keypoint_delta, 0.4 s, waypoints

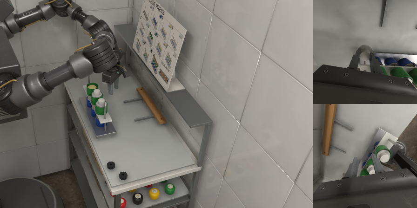R -108 1006 1416, 4 100 9, -45 10 -89, 39. L -164 1075 1614, 1 100 0, 25 0 -97, 29. Base. Camera 1219, 6 60 80, 100 -9 0

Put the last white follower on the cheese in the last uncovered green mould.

R550545539553481523511507524 L461441438497500503499500494 B500500500
